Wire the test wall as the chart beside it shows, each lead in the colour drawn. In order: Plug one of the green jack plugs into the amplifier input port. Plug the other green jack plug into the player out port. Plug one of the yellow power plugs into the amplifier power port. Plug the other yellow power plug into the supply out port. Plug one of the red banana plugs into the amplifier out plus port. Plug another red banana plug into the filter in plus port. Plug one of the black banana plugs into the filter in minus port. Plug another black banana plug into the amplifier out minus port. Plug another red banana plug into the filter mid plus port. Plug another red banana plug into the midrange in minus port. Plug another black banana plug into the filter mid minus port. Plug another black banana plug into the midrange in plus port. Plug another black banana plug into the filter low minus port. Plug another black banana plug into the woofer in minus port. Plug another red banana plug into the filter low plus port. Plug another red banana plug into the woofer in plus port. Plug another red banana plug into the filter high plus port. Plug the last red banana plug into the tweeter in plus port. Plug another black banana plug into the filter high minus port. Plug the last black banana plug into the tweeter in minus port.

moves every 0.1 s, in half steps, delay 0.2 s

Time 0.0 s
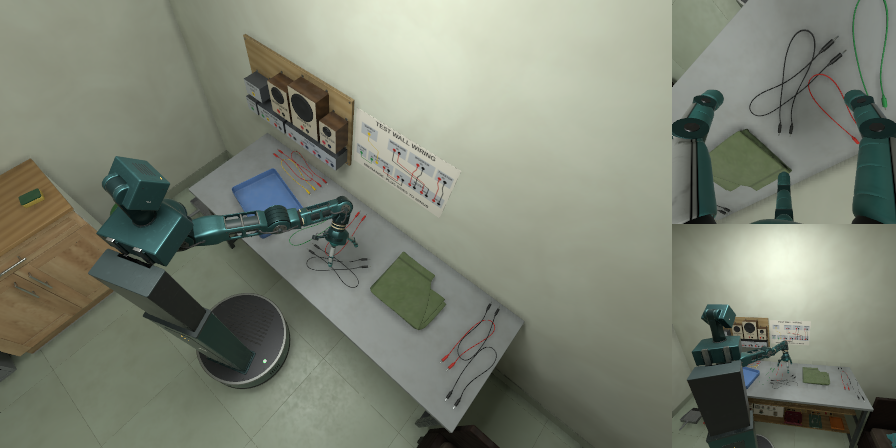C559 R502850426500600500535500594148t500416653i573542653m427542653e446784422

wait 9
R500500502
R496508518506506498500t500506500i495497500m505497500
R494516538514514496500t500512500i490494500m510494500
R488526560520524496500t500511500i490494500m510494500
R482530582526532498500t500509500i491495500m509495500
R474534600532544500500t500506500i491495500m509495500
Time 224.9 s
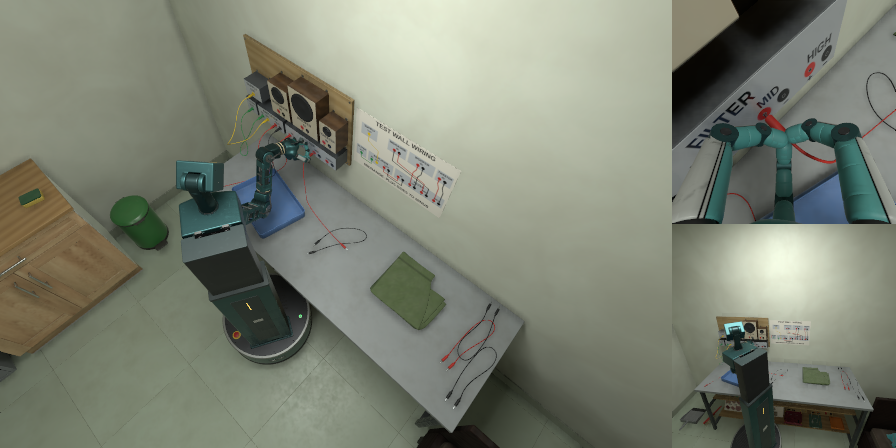C559 R468834545571568519469553421000t500495634i509505638m491505639e409860487

R516504518
R514504514
R510502512502498498500
hold
hold
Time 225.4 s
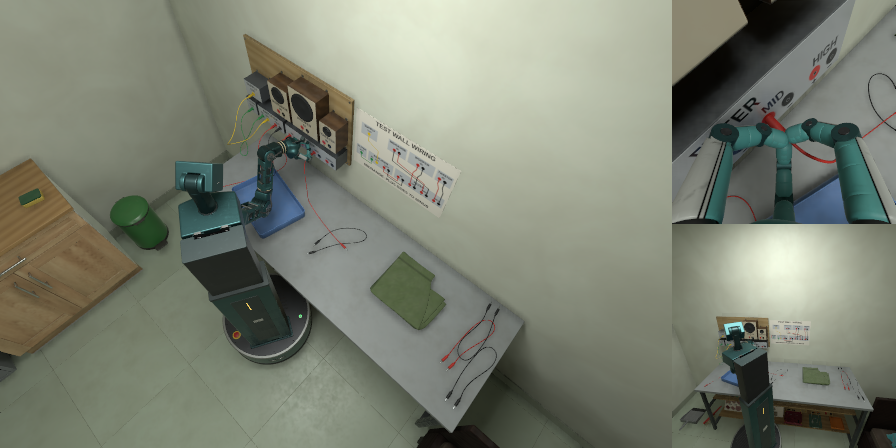C559 R469834546571568518469553421000t500496634i509505638m491505638e410859488

R506502506
R502502502
R498502498
R496502496
Rt500514489i476486474m525486474
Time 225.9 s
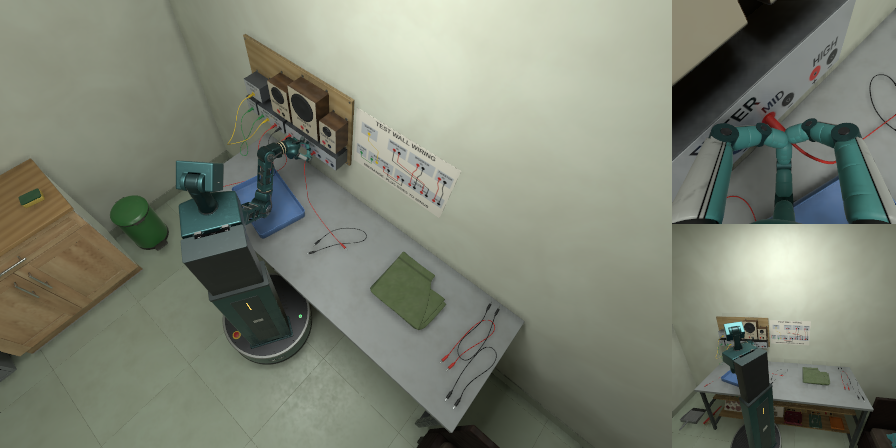C559 R469834546571567519470554421000t500496634i509505638m491505639e409860487

Rt500514488i475486473m526485473
Rt500515487i474485472m526485471
R496500498
Rm526485472
Rt500508492i481489480m519489480
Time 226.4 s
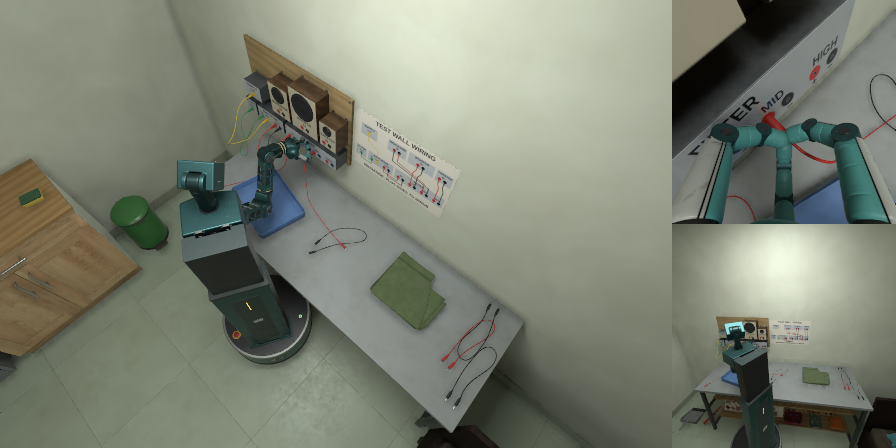C559 R469834546571567520470554421000t500496634i509505639m491505639e409860487

R498498500t500496499i495497492m505497492
R496496498t500487502i506503497m494504497
R492492498t500486502i508505498m492505498
R482484494t500490503i509505500m491505500
R474474492t500496501i505503501m495503501
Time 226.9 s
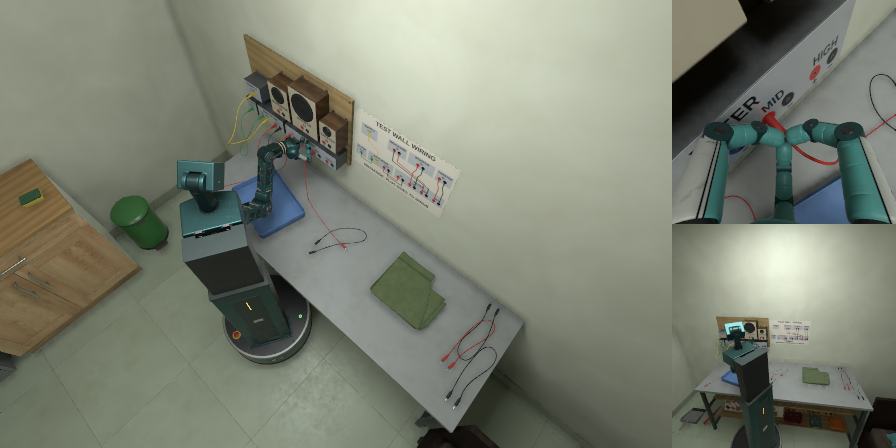C559 R469834546571567519470554421008t500488635i511506635m489506635e409860487

R458458484498500502500i501501501m499501501
R450442472
R480446438492502506500
R522460406486504508500
R556476390484506508500
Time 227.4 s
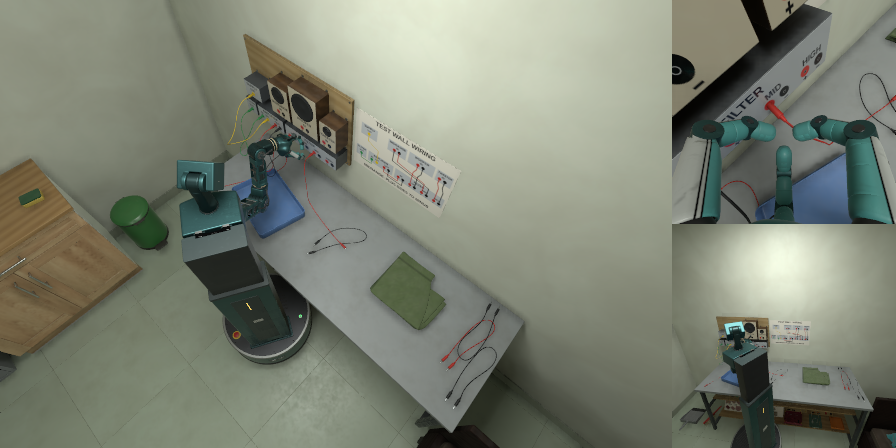C559 R459824541571568519470553421022t500481636i517510637m483510637e406856492

R568490388484508504500
R568506392484508502500
R564522396482510502500
R558546402480510506500
R552570412478508510500
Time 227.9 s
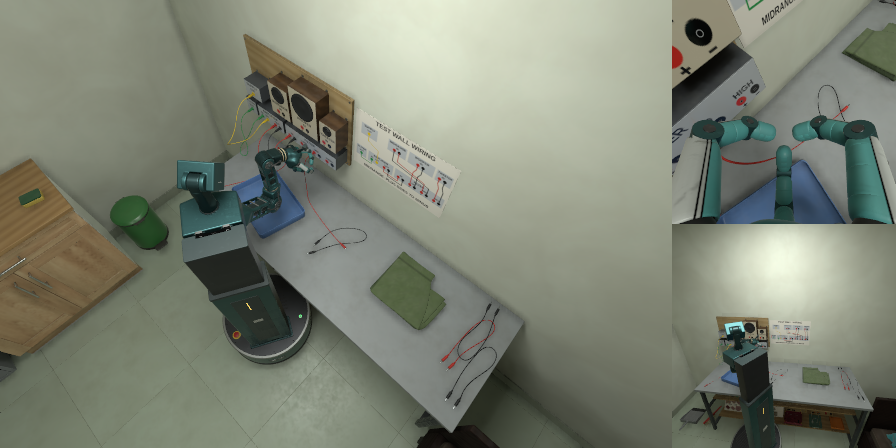C559 R474821512569573505463540416022t500481636i517510637m483510637e422851489

R546590424478504516500
R540602434476502520500
R538606440476502522500
R538606442476504522500
R538608444476504524500
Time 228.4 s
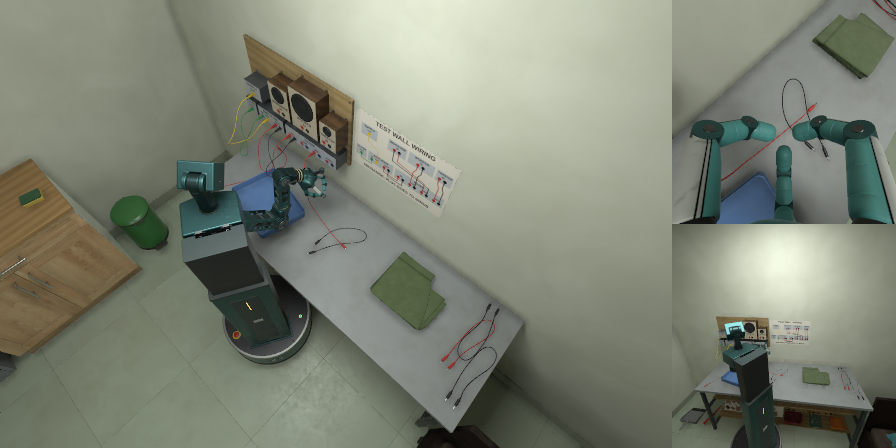C559 R487843490559580486456517412022t500481636i517510637m483510637e430862471

R538610446474502524500
R538610448472500526500
R534608448474498526500
R532602450480498520500
R528592454486498514500
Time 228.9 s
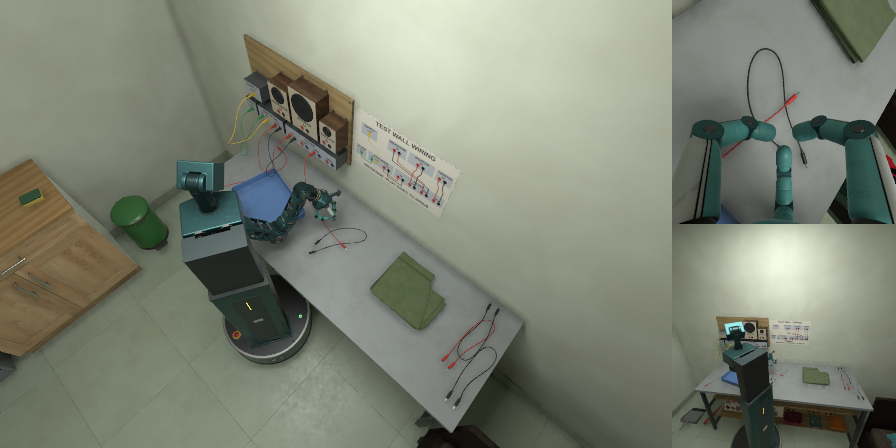C559 R496872475539585465454485413022t500481636i517510637m483510637e429870457

R522570464492500508500
R516550474498500502500
R510526486
hold
hold
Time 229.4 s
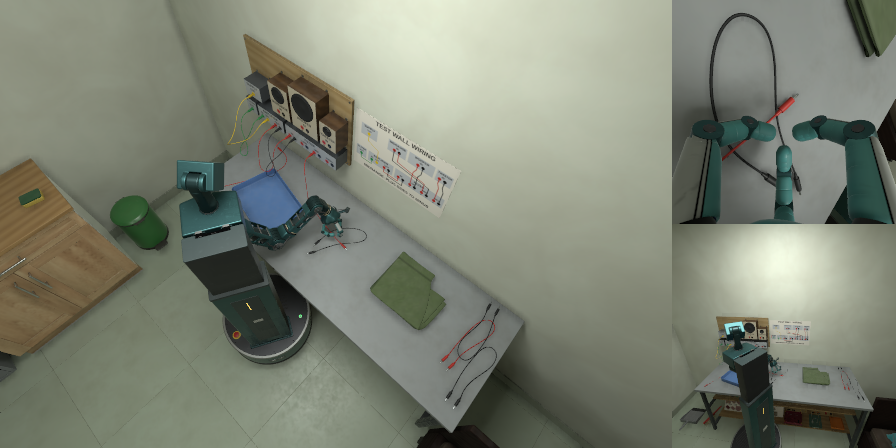C559 R502892465531585457456472415022t500481636i517510637m483510637e427873450

hold
hold
R504512494500498500500
R510524490500494500500
R514532486500492498500
R514534486500490498500
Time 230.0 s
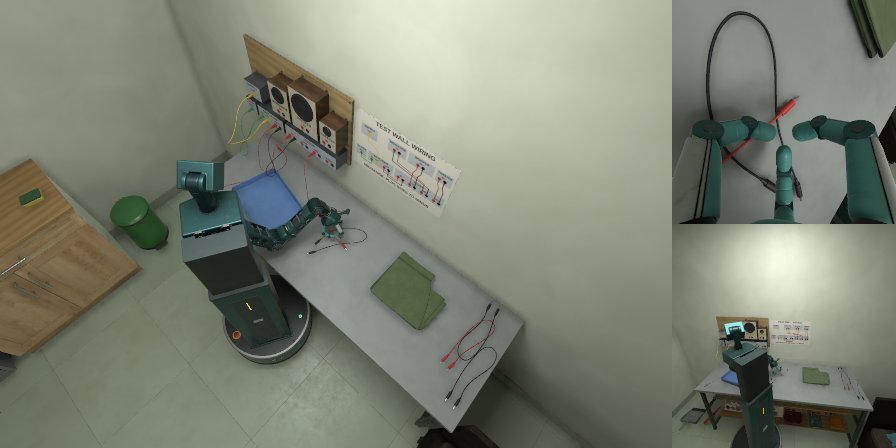C559 R503894464531585457457473414022t500481636i517510637m483510637e426874449

R514536484
R514530486502496500500
R510526488
R508520490
R504514494
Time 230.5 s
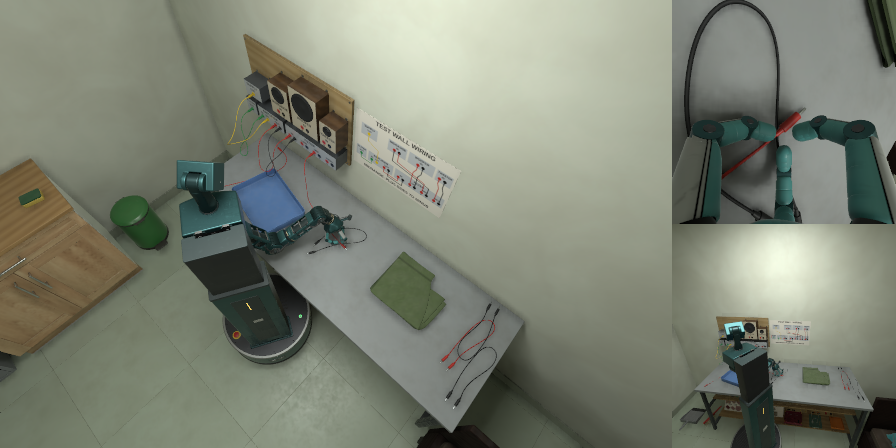C559 R507902460534585460462473411022t500481636i517510637m483510637e425875446

R502506496
hold
R502502498
hold
R500502500
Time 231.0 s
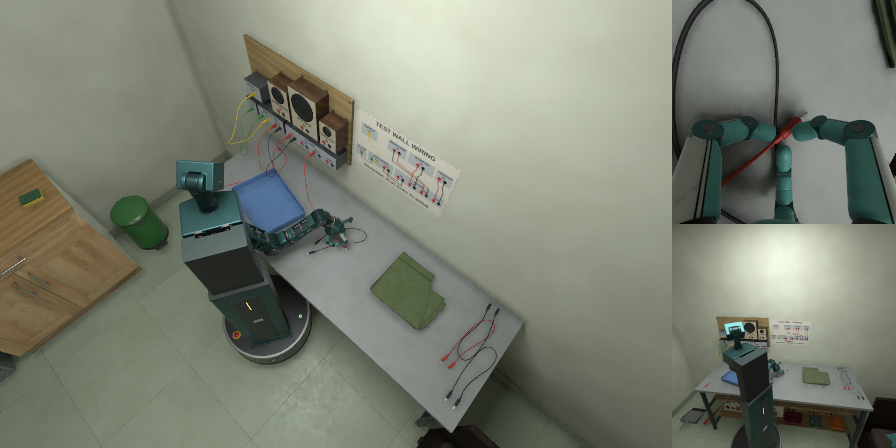C559 R508905459534585460462474411022t500481636i517510637m483510637e424876445

R500502500t500503500i497499500m503499500
Rt500505500i496497500m504497500
Rt500505500
Rt500504500i495497500m505497500
Rt500504500i495497500m505497500
Rt500504500
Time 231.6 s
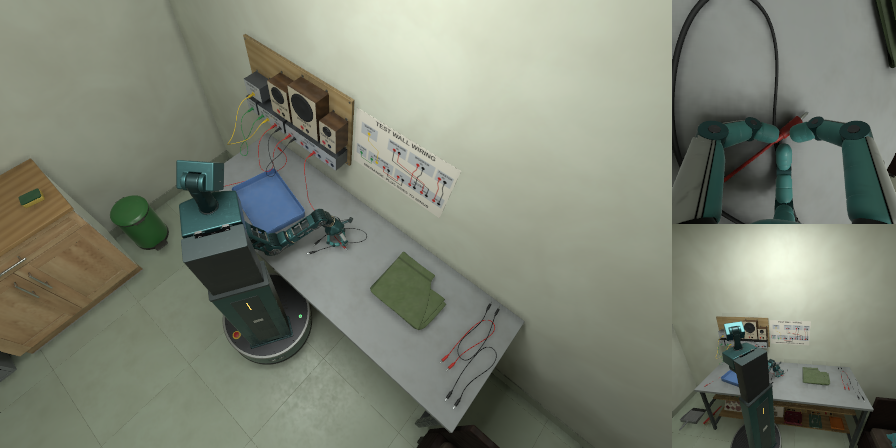C559 R508905459534585460462473411014t500485636i514508637m486508637e424876445

Rt500504500i495497500m505497500
Rt500499500i495497500m501500499
Rt500507495i491495493m511494492
Rt500513490i485491486m518490484
R500504500t500512492i489494490m515491487
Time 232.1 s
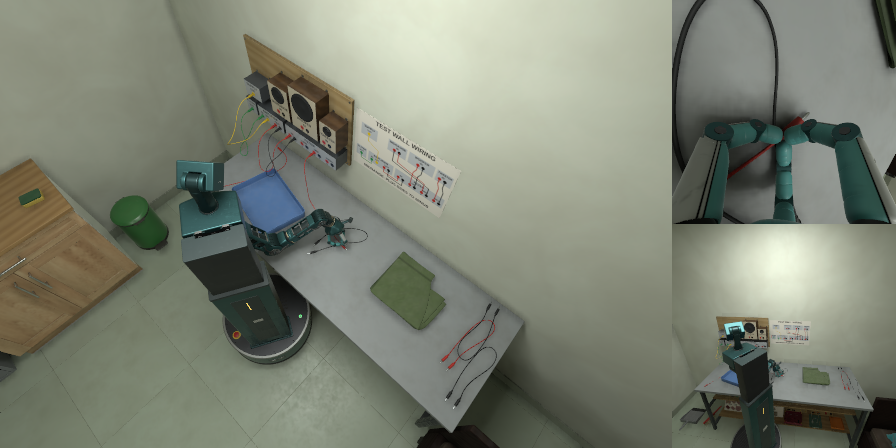C559 R508905459534585460462474411005t500489638i508505637m489506639e424876444

R500504500m516491487
R500506500t500512491i491495492m517490486
R500508500t500513491i491495491
Ri490494491m518490485
R500510500t500514490i490494490m518489484
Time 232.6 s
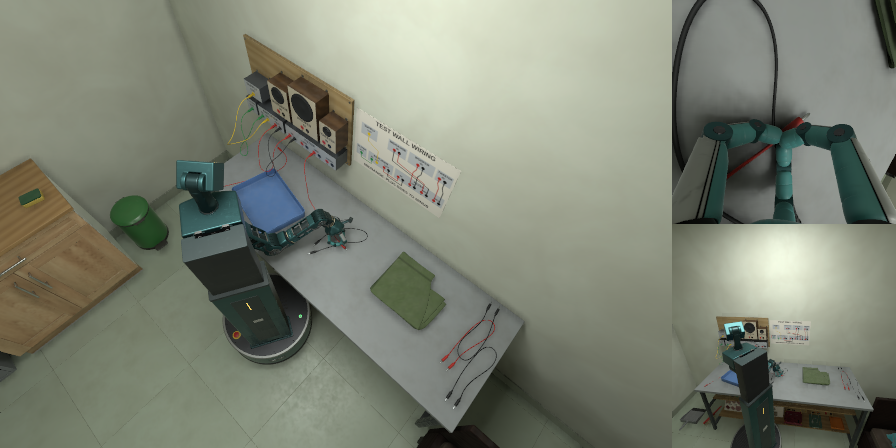C559 R508905459535585460462474411001t500489637i503502634m489506638e424876444

Ri489494489m519489483
hold
Rt500515489i488493488m520488482
hold
Rt500516488i487493486m521488480
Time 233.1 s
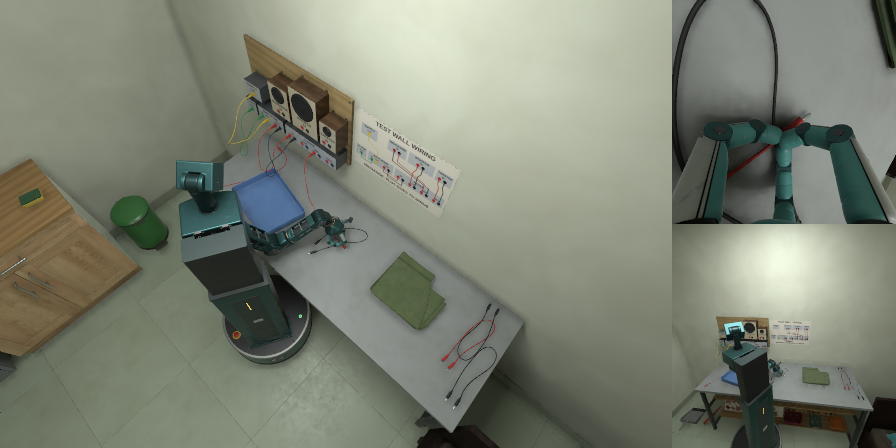C559 R508905459535585460462474411001t500489637i502501634m489506638e424876444

hold
R500504500t500517487i486492485m522487479
R500486500
R500460500t500518486i486492484m523486478
R498428504500498498500i485491483m524486477
R494410512504494498500t500519485i485491482m525486476
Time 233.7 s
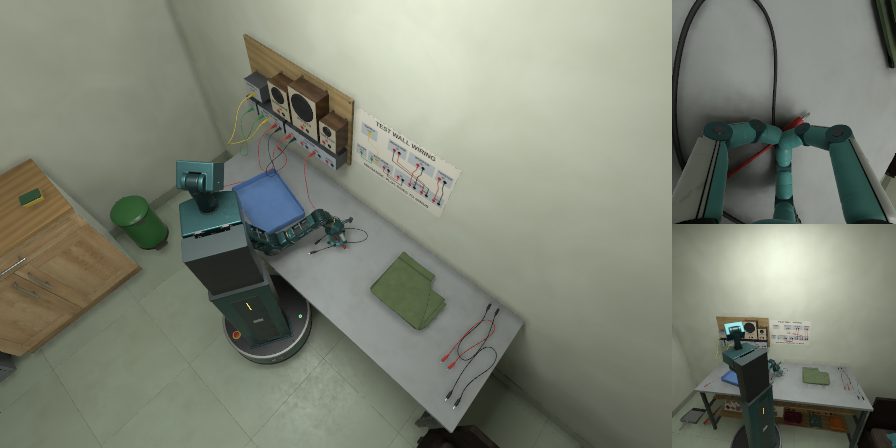C559 R508904459534585460462473411001t500489637i502501634m489506638e424876445

R482400532514484496500
R470398550522474494500t500520484i484491481m525485474
R458400560528466490500t500520483i483490480m526485473
R454404566530464490500
R452404566530466490500
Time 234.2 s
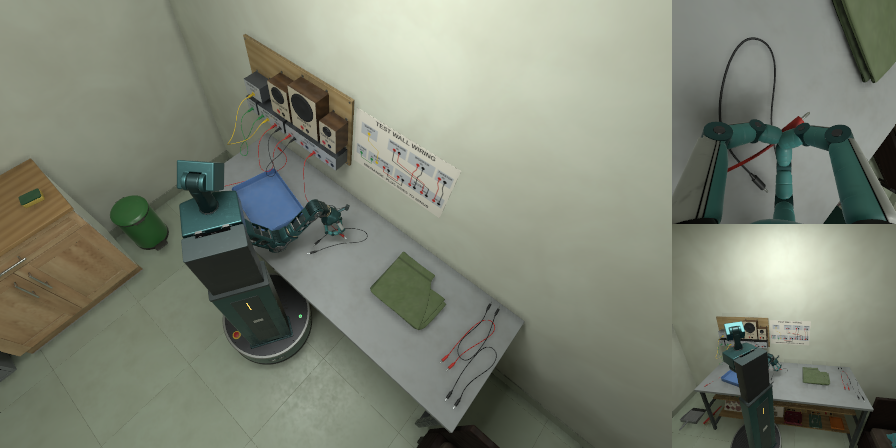C559 R504881466541587472472483405000t500489637i502501634m489506638e430872447

R452404566530466490500
R452406566530468490500
R450406566528468492500
R448406568526468494500
R446408568524466494500
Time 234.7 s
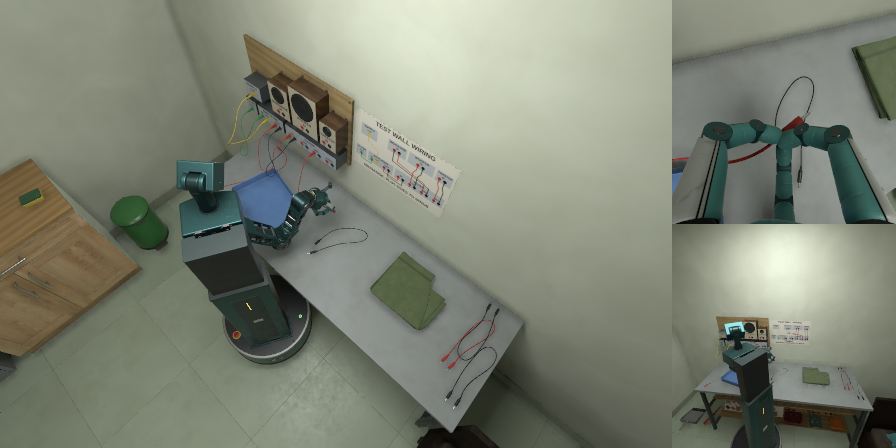C559 R492856484553584511503511401000t500489637i501501634m489506638e435868449

R444414570520464492500
R440418572518464492500
R434424576514464492500
R428430578510462492500
R422440580508464492500
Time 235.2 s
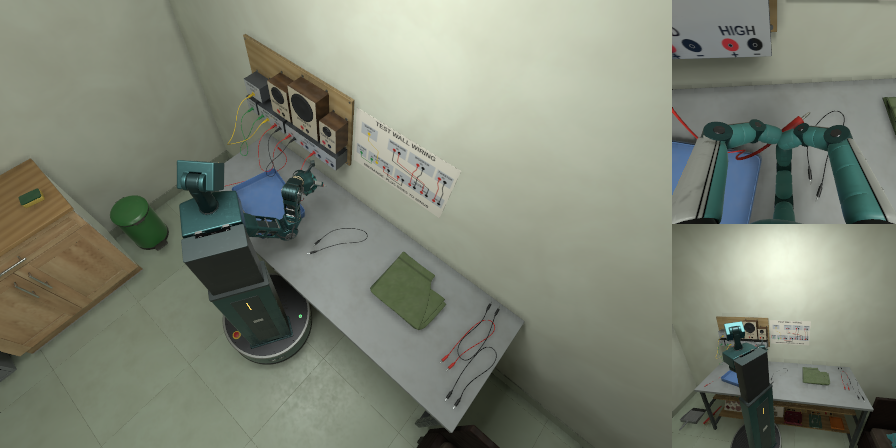C559 R478832503551575543534528410000t500489637i501501634m489506638e444859457

R420448580508466494500
R416458582506468494500
R414466584504470496500
R412472584502470496500
R412474584500470496500
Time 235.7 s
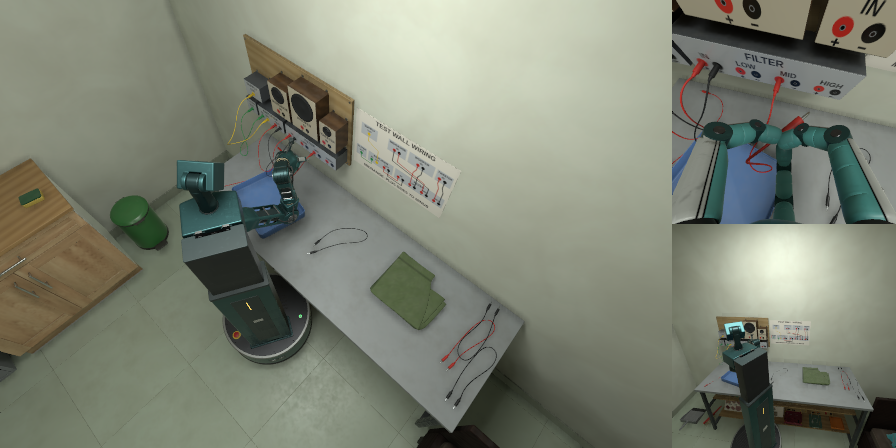C559 R457816525539568562562531428000t500489637i501501634m489506638e443849474

R410474584500470494500
R410474582500470492500
R410472582498466490500
R416472584496466490500
R442480584494470488500
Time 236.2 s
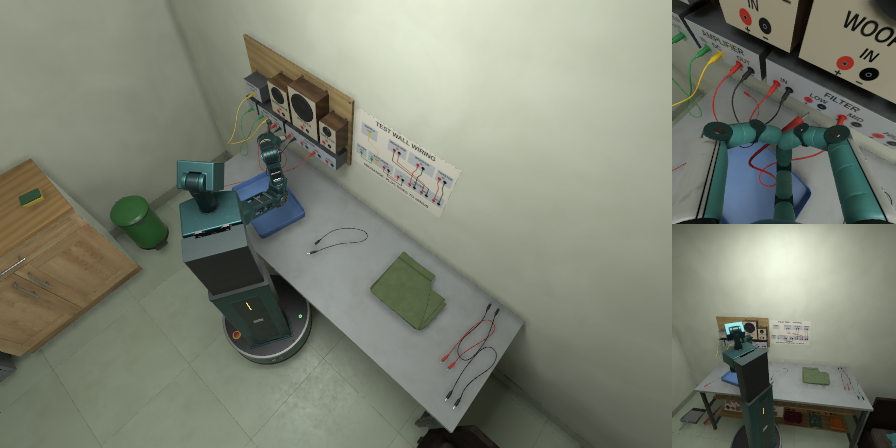C559 R432809547524567571580527447000t500489637i501500634m489506638e429841493

R474490580494476488500
R508498564496486492500
R526500544
R524500522
R512500506
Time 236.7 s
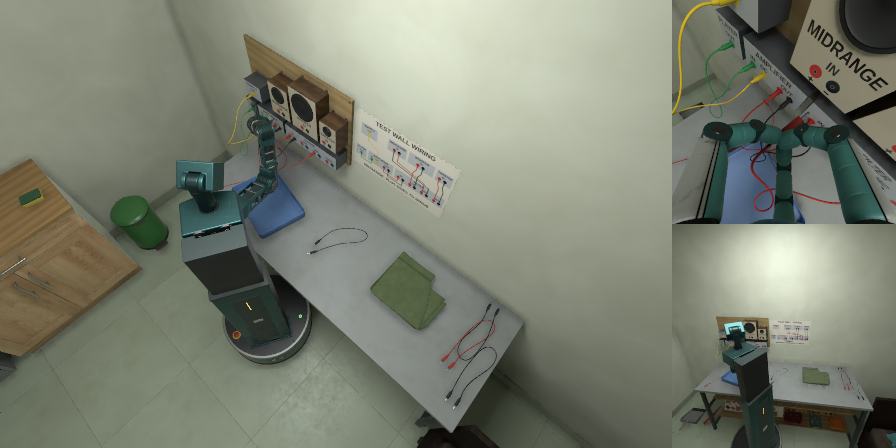C559 R420805568514569571593516467000t500489637i501500634m489506638e420831503

hold
hold
hold
hold
R508498506
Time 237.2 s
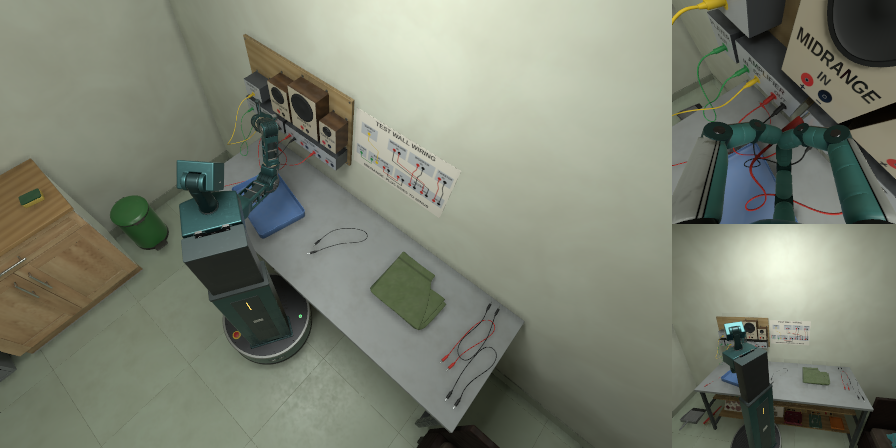C559 R423805571514569571593516467000t500489637i501500634m489506638e422830503

R516498512
R522498518500500502500
R522498520
R520498518
R514500514
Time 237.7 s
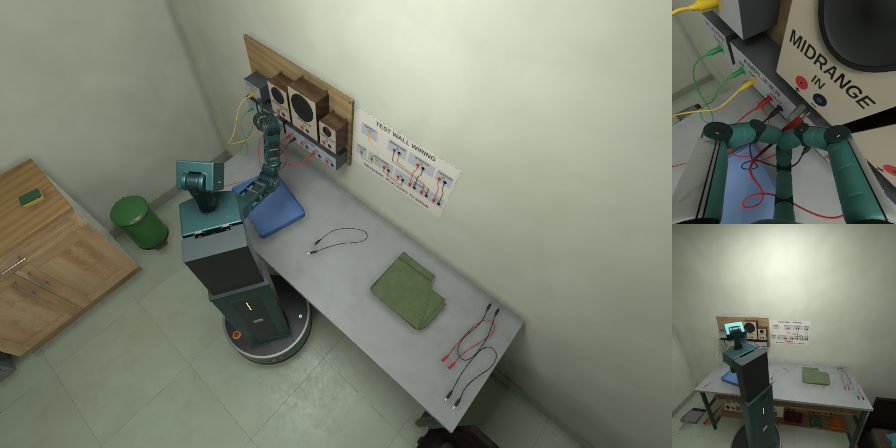C559 R426805574513569571593517467000t500489637i501500634m489506638e423829503

R510500512502500500500
R508500510
R508500508
R508498508
hold
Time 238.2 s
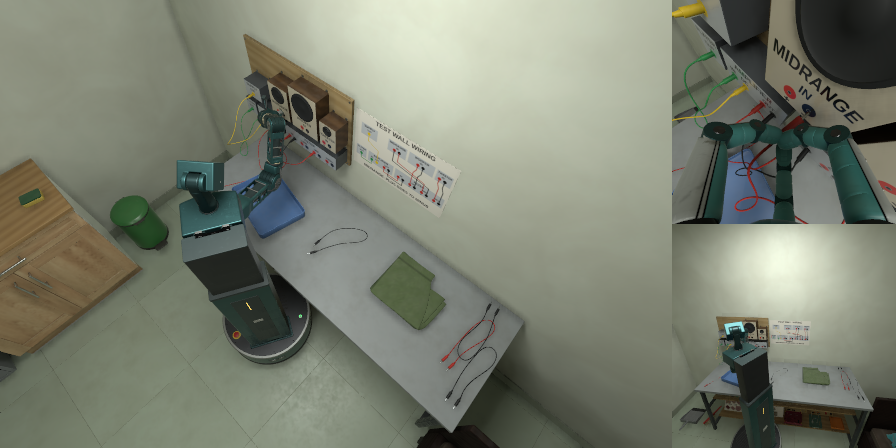C559 R430805578513568572593517467000t500489637i501500634m489506638e425827503

hold
hold
R508500508
R514500512
R518500516
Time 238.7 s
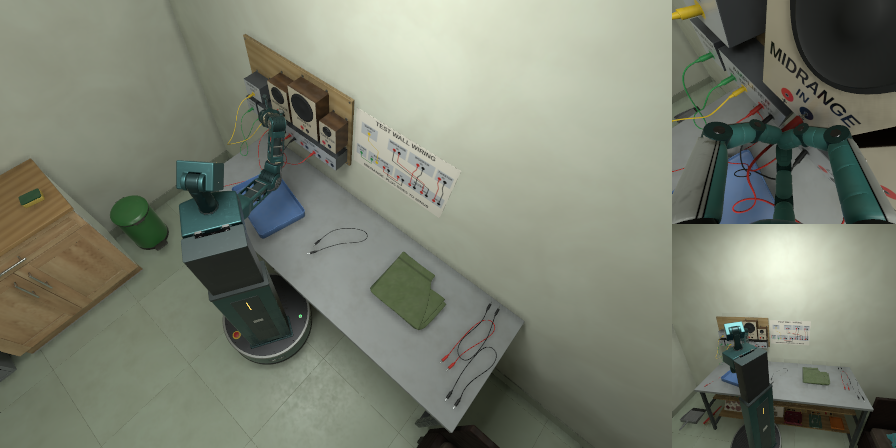C559 R430805578513568572593517467000t500489637i501500634m489506638e425826503

R522502518
R520504518
R522504520
hold
hold
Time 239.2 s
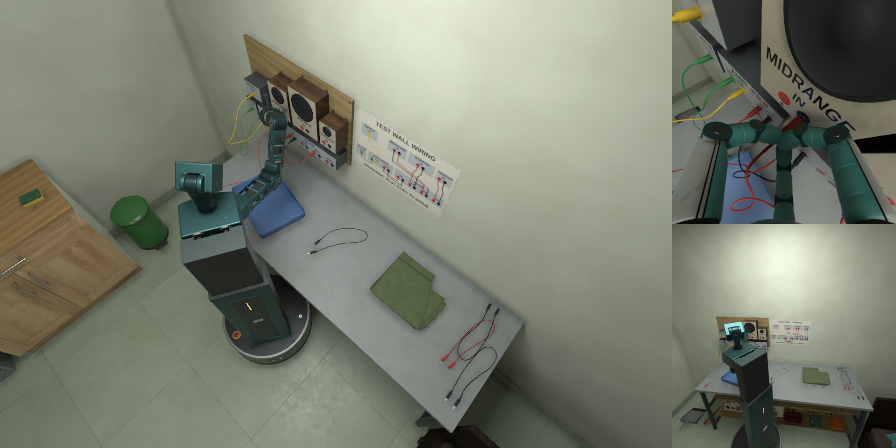C559 R431804580512568572593517468000t500489637i500500634m489506638e426824503

hold
hold
R506510506
R500510496
R502508500
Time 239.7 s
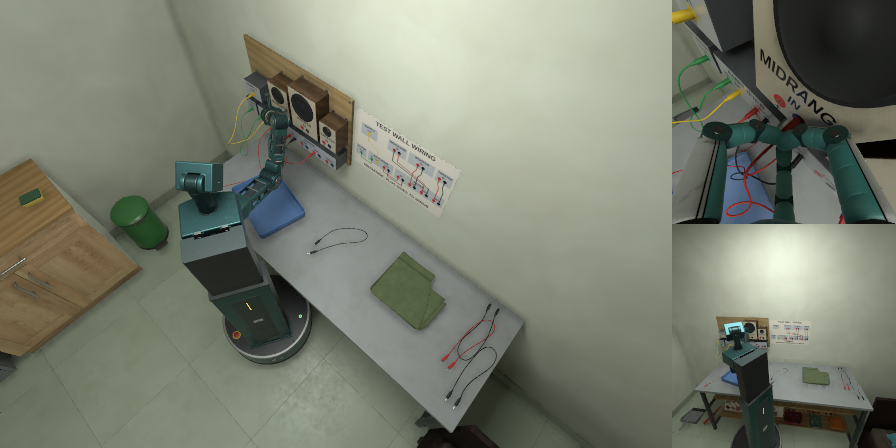C559 R433804581512568572593517468000t500488636i500500633m489506638e426824503

R504506504
R506506508
R510506512
hold
R510506512
